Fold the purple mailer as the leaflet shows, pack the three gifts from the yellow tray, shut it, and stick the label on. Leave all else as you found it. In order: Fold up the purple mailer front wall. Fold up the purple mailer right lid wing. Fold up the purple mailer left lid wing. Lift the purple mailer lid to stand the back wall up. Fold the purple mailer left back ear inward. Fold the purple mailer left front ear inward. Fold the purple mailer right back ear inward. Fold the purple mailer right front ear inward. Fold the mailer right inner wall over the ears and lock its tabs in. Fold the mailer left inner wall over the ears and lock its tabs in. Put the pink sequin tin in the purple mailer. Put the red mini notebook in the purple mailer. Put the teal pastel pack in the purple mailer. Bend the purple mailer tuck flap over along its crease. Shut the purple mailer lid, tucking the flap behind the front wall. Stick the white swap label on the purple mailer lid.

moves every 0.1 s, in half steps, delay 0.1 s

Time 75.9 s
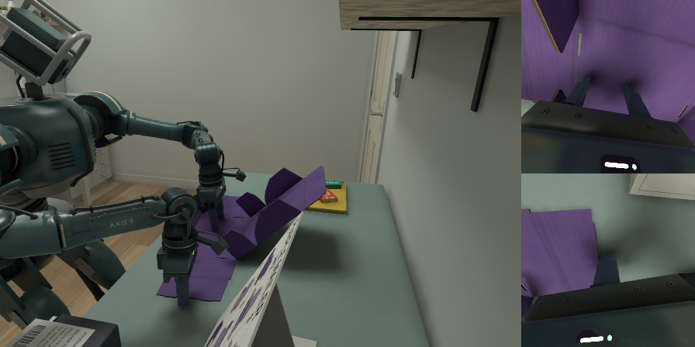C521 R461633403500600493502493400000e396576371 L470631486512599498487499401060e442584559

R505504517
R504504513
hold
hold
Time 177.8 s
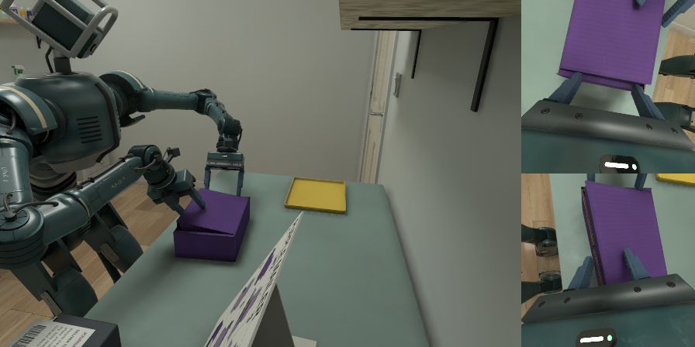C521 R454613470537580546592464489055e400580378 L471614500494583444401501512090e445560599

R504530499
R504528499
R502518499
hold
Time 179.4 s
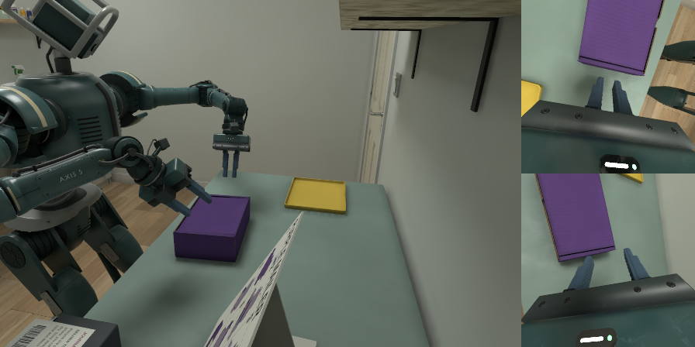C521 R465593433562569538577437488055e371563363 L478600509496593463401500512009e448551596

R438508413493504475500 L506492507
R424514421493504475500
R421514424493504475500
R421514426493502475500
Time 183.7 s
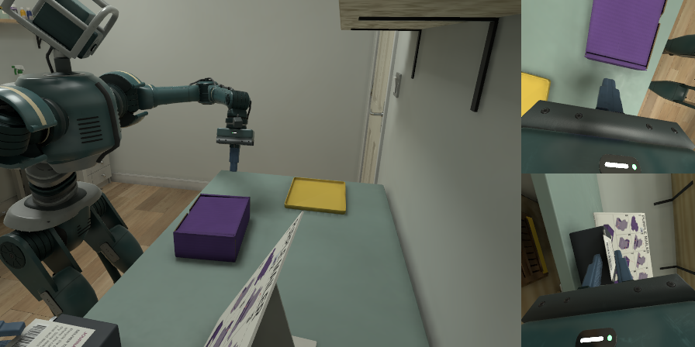C521 R408614360598505518505400501024e327544370 L479598510496594466401500513000e448550596

hold
R500500500500500500494
hold
R500500500500500500496
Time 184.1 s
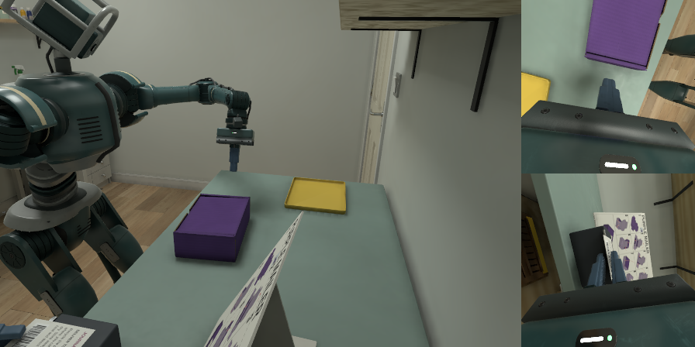C521 R408614360598505518505400501012e327544370 L479598510496594466401500513000e448550596

hold
R500500500500500500497
hold
hold
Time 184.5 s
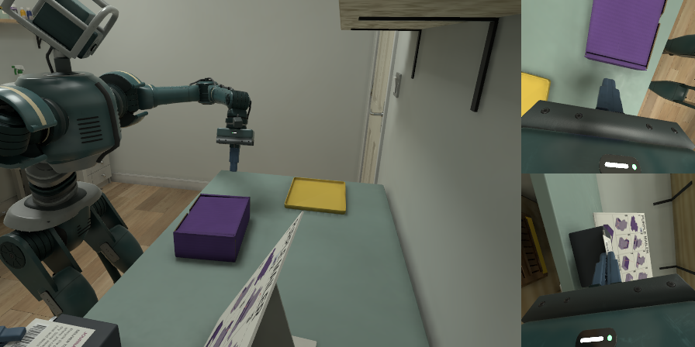C521 R408614360598504518504400501000e327544370 L479598510496594466401500513000e448550596

R499496502
R495460505
R496422516
R509420547
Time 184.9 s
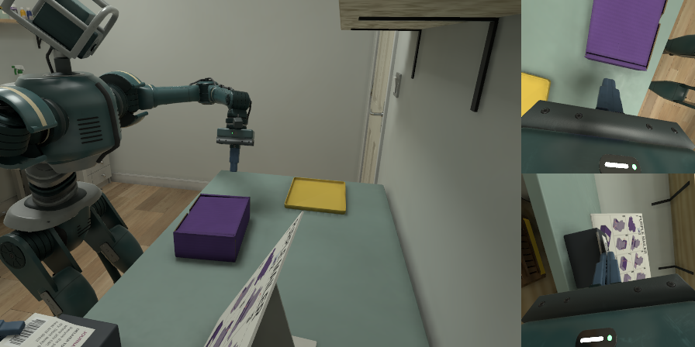C521 R408606362598505518505400501000e322538374 L479598510496594466401500513000e448550596

R530448577
R545476593500498500500
R551492600501496498500e490520503
R551500602e502530491
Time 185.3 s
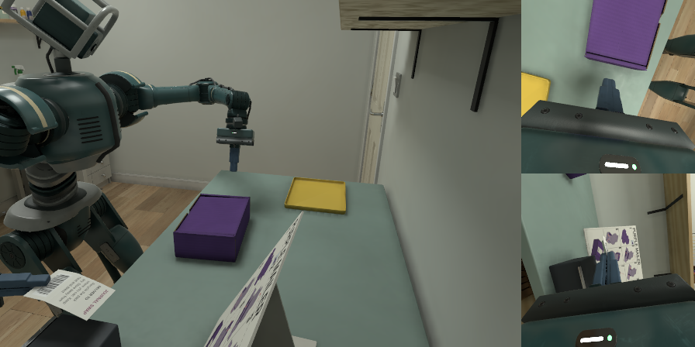C521 R415599380598505519505400501000e317536377 L479598510496594466401500513000e448550596

R551502600499498498500e511540487
R551502600499498498500e521544480
R551502602501496498500e541544468
R552500604e578530451
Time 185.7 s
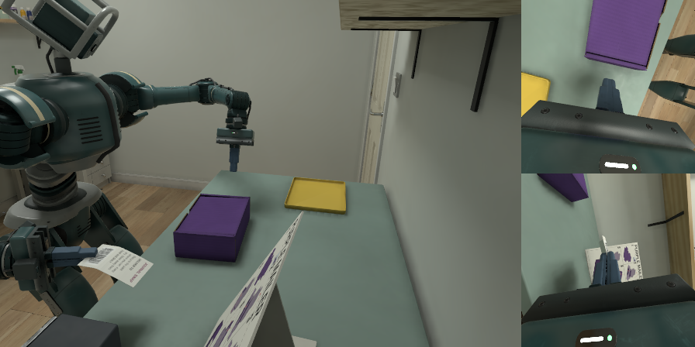C521 R426599402598503520503400500000e321545373 L479598510496594466401500513000e448550596

R551502602499496498500e607530445
R551504602e621544450
R550502598499498498500
R551502600
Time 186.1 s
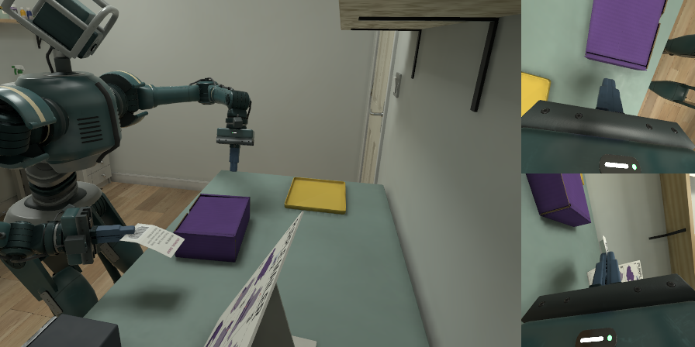C521 R436600423597502522502400500000e346554363 L479598510496594466401500513000e448550596

R551502602499498498500e639574492
R552502604e641578508
R551502602499498498500
R551500602499498498500e641566544
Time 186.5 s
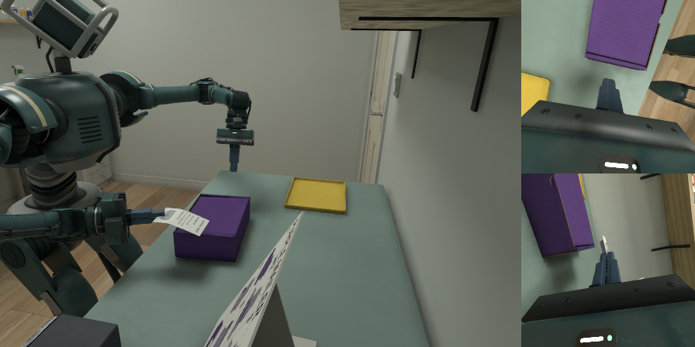C521 R447600445597501524500400500000e376570365 L479598510496594466401500513000e448550596

R551502602e635558558
R551502602499498498500e624552571
R547502595
R530500562500498500500
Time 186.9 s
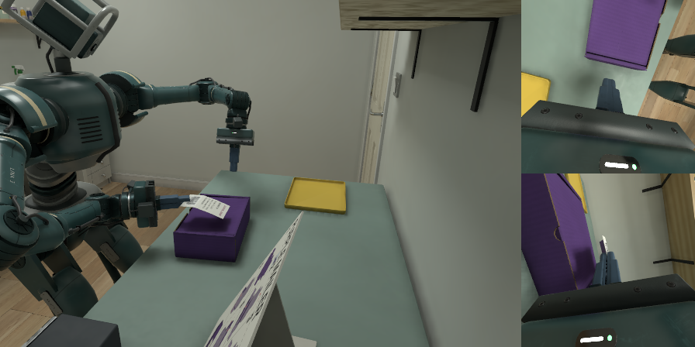C521 R457600466597500524499400501000e401581379 L479598510496594466401500513000e448550596

hold
hold
hold
hold
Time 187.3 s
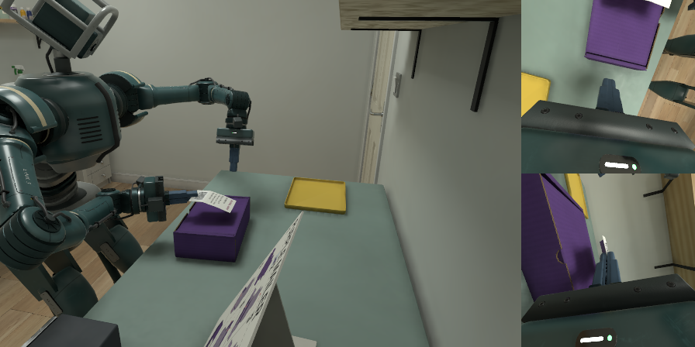C521 R458600469597500525500400501000e403582382 L479598510496594466401500513000e448550596

hold
R500514500501498504500 L499504461506500498500
R500528500502498506500 L499508423512500499500e545486423
R499538498502498508500 L500510402514500498500
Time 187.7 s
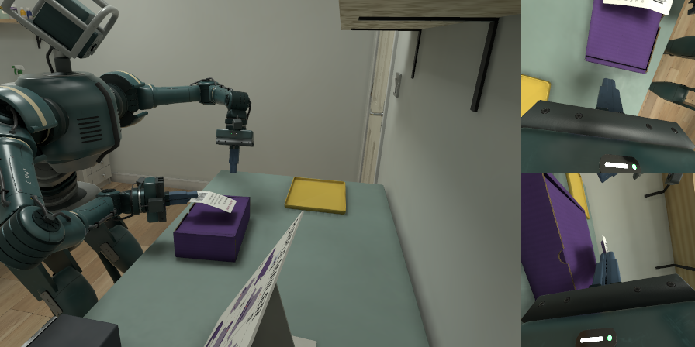C521 R458603469597502526502400500000e403583382 L479599502496595470401500513000e453549588

R498538501502498508500 L500510404514498498500
R498536501500498508500 L499510407514500498500
R498534501500498508500 L499510407513500496500
R499522498 L497516407513500496500
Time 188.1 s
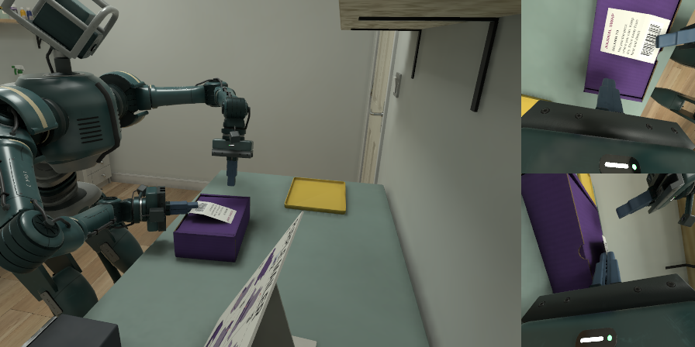C521 R458611469596507527508400499000e402584382 L479601482497598480401499512000e461547566

L497528414513500496500e510496393
R500500500 L494544421514500498500
L493552431514500498500
L495546458
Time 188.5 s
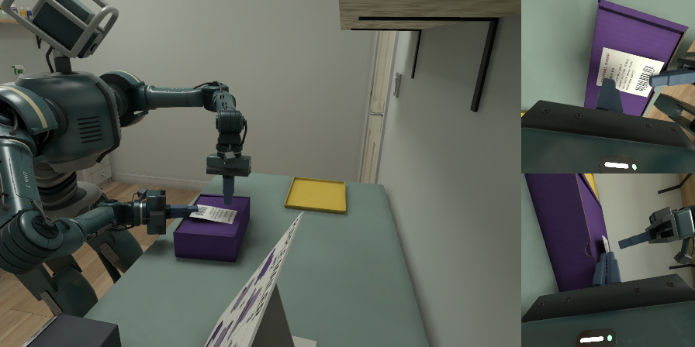C521 R458612469596508527508400499000e402584382 L478609465498600491401499512000e462549544

L500528485
L502518501
L501516502
L500510500
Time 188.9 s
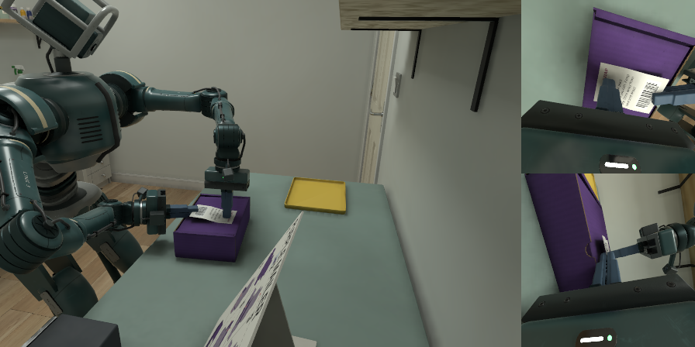C521 R458612469596508527508400499000e402584382 L478614464499600491401500512000e462551541

hold
hold
R500500500500500500512 L500510500
hold
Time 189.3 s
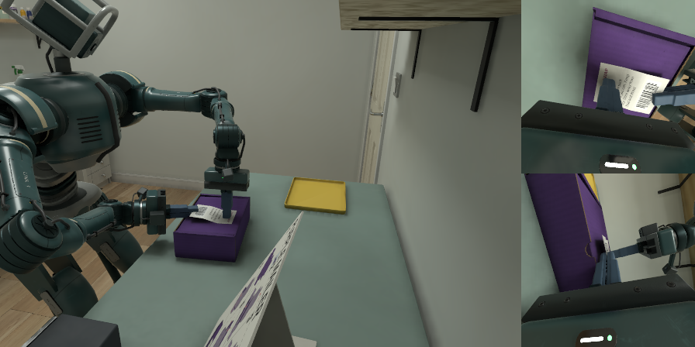C521 R458612469596507527508400499002e402584382 L478614464499600491401500512000e462551541

hold
hold
R500506500
R500502500
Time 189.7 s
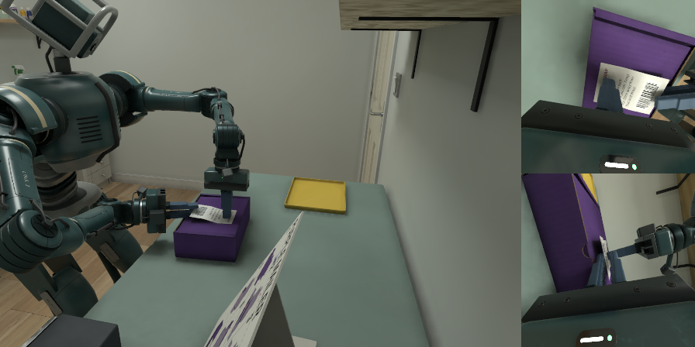C521 R458611469596507527508400499011e402584382 L478614464499600491401500512000e462551541

R489492491501500502500
R468480476
R467466455
R492456442
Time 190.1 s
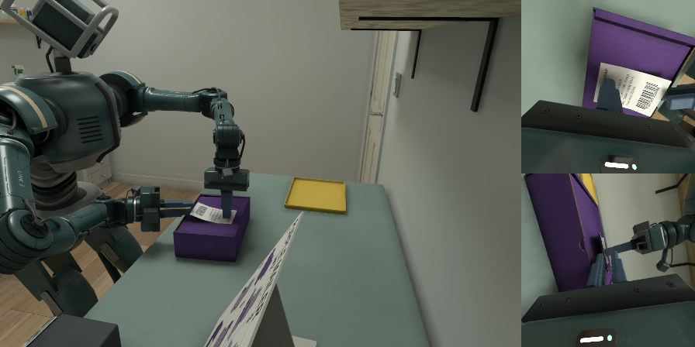C521 R453607464596508527508400499012e396581377 L478614464499600491401500512000e462551541

R511456435
R515462427
R510468425 L498502501
R510468423 L492488502
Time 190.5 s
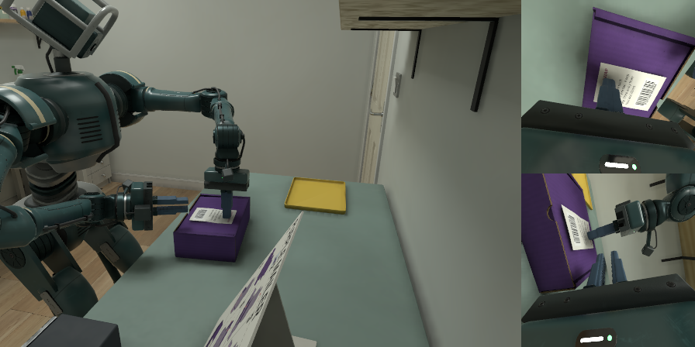C521 R456598449596508527508400499012e383568366 L478614464499600491401500512000e462551541

R508468423 L480480503
R508468423 L468484505
R506476438 L462498504
R504490468 L464510504e500496508
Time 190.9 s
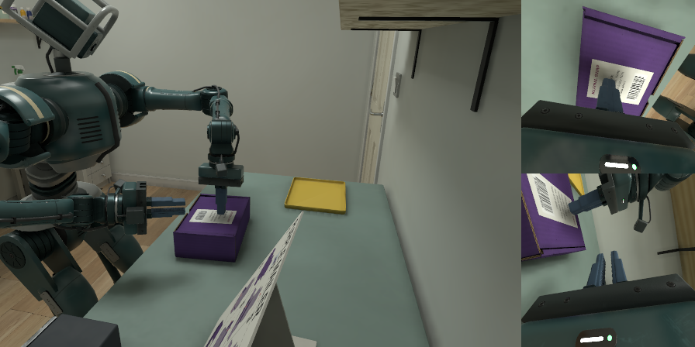C521 R457592434596508527508400499012e365558362 L472611464499600491401500512000e462550543

L474518505
R500500500 L488522503500500500500
L496518501
L498510501
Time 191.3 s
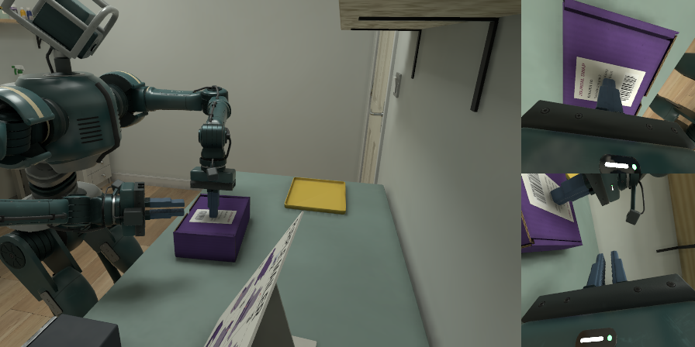C521 R457592433596508527508400499012e364558362 L469614465499600491401500512000e462550544

L496502499
L492488500
L480480502
L468484505
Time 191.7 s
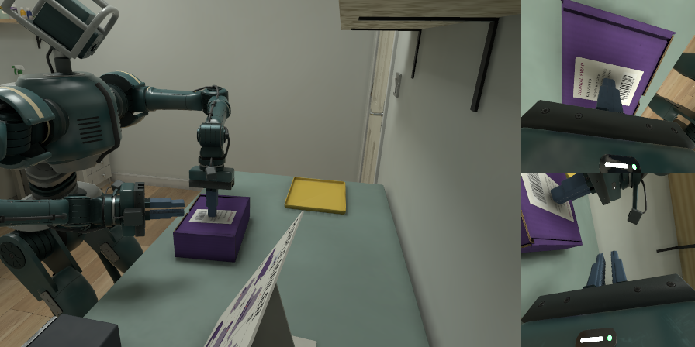C521 R457592433596508527508400499012e364558362 L467612465499600491401500512000e462549544

L462498506
L464510504
L474518503
L486522502
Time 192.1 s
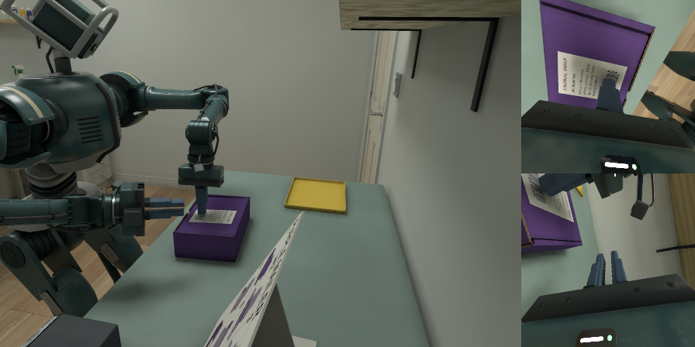C521 R457592433596508527508400499012e364558362 L460613466499600491401500512000e462550545

L496518501
L500510500
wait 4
R502500499
R504500499
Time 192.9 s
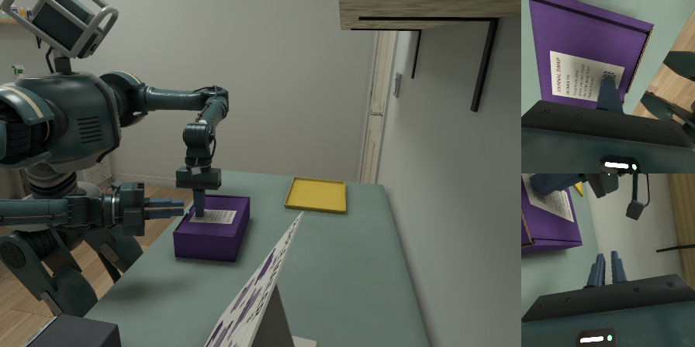C521 R457592433596508527508400499012e364558362 L459615466499600491401500512000e462551545

hold
hold
hold
R500500500500500500538e500500500 L504470513496500501540e502480522
Re504496499 L507434531492500502540e503462549
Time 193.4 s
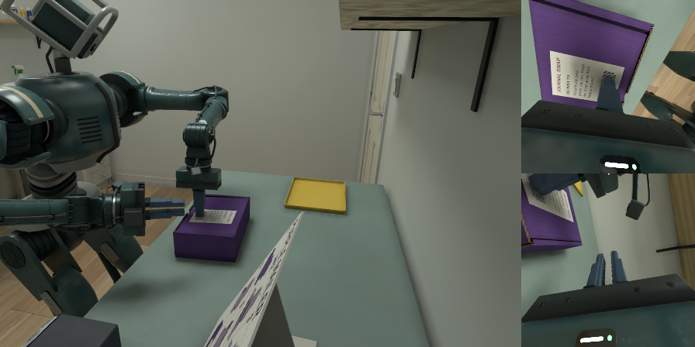C521 R458592433596508527508400499013e364558362 L459614466499600491401500512000e462549547

L515426560490500501540
L519450584490500503540
L524468599490500503540
L525474603490500503534
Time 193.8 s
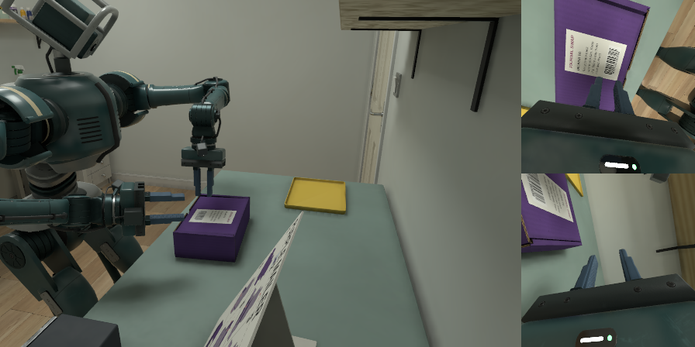C521 R458592433596507527508400499049e364558362 L462601480498599484401500512031e460545568

L524478601492500500500
L525478603492500502500e457498607
L522478602492500502500e451498599
L522478595492500502500e448502589
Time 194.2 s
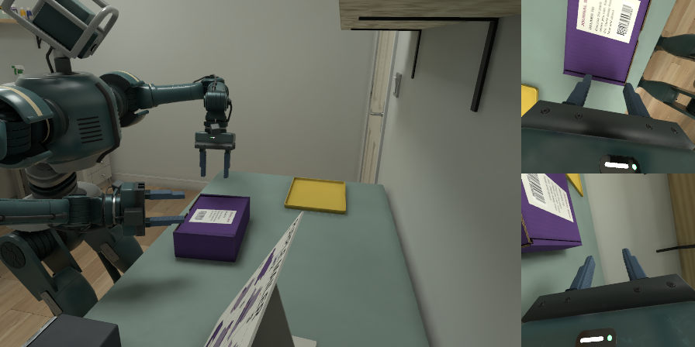C521 R458592433596508527508400499050e364558362 L467597502497597477401500512060e451545591

L513488561494500502500e465504553
hold
L500500500
L501500498
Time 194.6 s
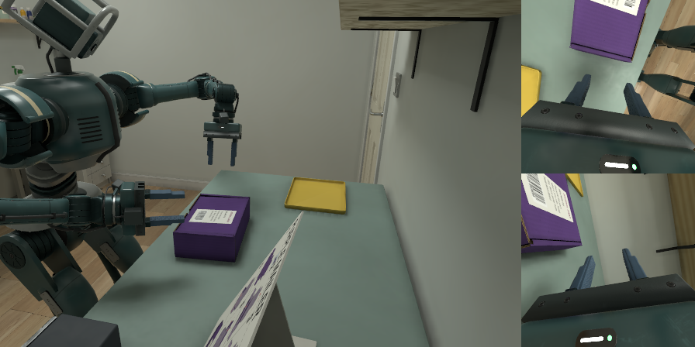C521 R458592433596508527508400499050e364557362 L469594513497596474401500512060e447546598

hold
hold
hold
hold
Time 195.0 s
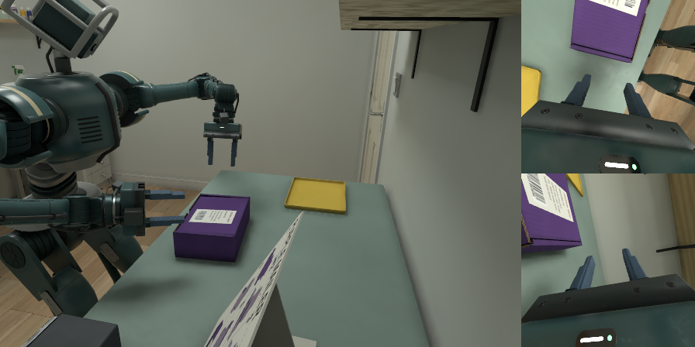C521 R458592433596508527508400499050e364557362 L470594512497597474401500512060e447546598

hold
hold
hold
hold
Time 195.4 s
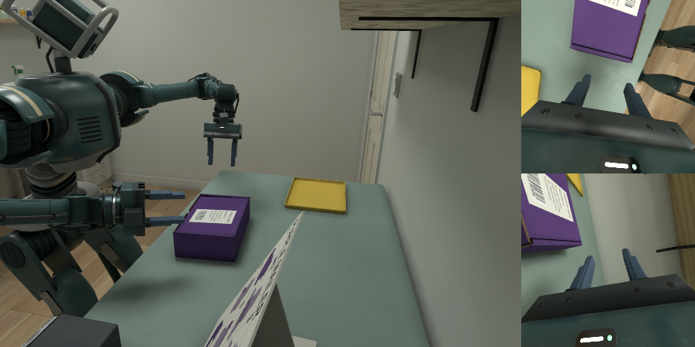C521 R458592433596508527508400499050e364557362 L470594512497597474401500512060e447546597

done
